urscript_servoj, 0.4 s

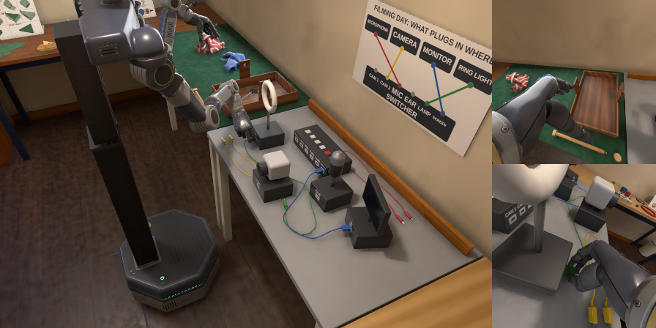R joints -22 36 -36 48 -10 -104 152, 474 -53 43, 25 -5 -97, -16 -99 1, 11, tips 15 34 124, 22 62 126, 3 59 124, -10 43 56, -22 42 51. L joints 34 30 0 123 21 -112 25, 440 332 361, 24 -35 -91, -82 -57 0, 96, tips 15 12 123, 21 -106 124, 4 -106 125, -13 -107 122, -28 -104 102. Torso joints 732. Base. Camera -57 -1202 1011, 30 68 -67, 91 -41 -1
servoj([-0.3916, 0.6216, -0.6310, 0.8354, -0.1793, -1.8211, 2.6562]) # right
rq_move(226) # right
set_thumb([0.015, 0.034, 0.124]) # right
set_index([0.022, 0.062, 0.126]) # right
set_middle([0.003, 0.059, 0.124]) # right
set_ring([-0.010, 0.043, 0.056]) # right
set_little([-0.022, 0.042, 0.051]) # right
servoj([0.5921, 0.5316, -0.0048, 2.1541, 0.3613, -1.9573, 0.4335]) # left
rq_move(0) # left
set_thumb([0.015, 0.012, 0.123]) # left
set_index([0.021, -0.106, 0.124]) # left
set_middle([0.004, -0.106, 0.125]) # left
set_ring([-0.013, -0.107, 0.122]) # left
set_little([-0.028, -0.104, 0.102]) # left
set_torso([0.732])
set_base([0.000, 0.000, 0.0000])

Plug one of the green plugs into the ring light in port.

servoj([-0.3889, 0.6204, -0.6320, 0.8409, -0.1869, -1.8232, 2.6559]) # right
rq_move(224) # right
set_thumb([0.015, 0.032, 0.124]) # right
set_index([0.022, 0.064, 0.126]) # right
set_middle([0.003, 0.060, 0.124]) # right
set_base([0.000, 0.000, 0.0001])
